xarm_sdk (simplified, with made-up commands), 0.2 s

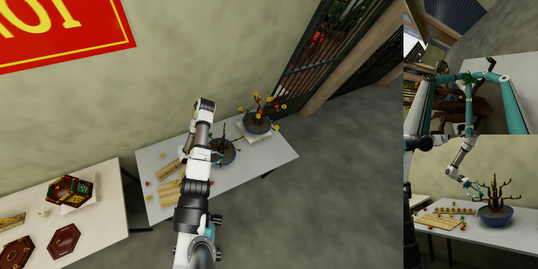R -115 -525 242, -92 -12 -37, 37 3 -93, 18, tips 0 -20 198, 13 2 198, -13 2 198. Base. Head -83 58. Camera -19 -76 1256, 6 -53 -85, -99 -12 0
arm.set_servo_cartesian([-114.7, -525.5, 242.1, -111.9, 1.0, 97.3])
arm.set_gripper_position(89)
arm.move_thumb(0.0, -20.2, 198.2)
arm.move_index(13.3, 2.0, 197.7)
arm.move_middle(-12.8, 1.9, 197.7)
base.move(0.0, 0.0, 0.0)
head.move(-83.4, 57.8)

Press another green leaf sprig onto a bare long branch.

arm.set_servo_cartesian([-112.6, -526.8, 248.4, -113.0, 0.9, 97.2])
arm.set_gripper_position(94)
arm.move_thumb(0.0, 8.8, 188.7)
arm.move_index(-15.2, -9.0, 184.2)
arm.move_middle(16.2, -9.6, 184.2)
base.move(-0.1, 0.0, 0.0)
head.move(-83.3, 57.8)
